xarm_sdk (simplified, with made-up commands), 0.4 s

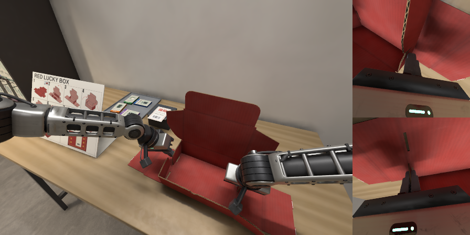R 447 -110 33, 42 -7 -90, 15 99 0, 3. L 496 143 51, 35 -45 -82, 15 89 -42, 0. Base. Camera 122 23 509, 78 21 -59, 26 -97 0
right.set_servo_cartesian([447.4, -110.3, 33.2, -179.8, 25.2, 171.5])
right.set_gripper_position(19)
left.set_servo_cartesian([496.0, 142.9, 51.2, -152.9, 22.3, -178.6])
left.set_gripper_position(0)
base.move(0.0, 0.0, 0.0)

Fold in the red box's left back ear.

right.set_servo_cartesian([447.4, -111.5, 19.7, -179.7, 23.9, 172.1])
right.set_gripper_position(0)
left.set_servo_cartesian([513.5, 77.3, 50.7, -160.2, 22.1, -180.1])
base.move(-0.1, 0.0, 0.0)
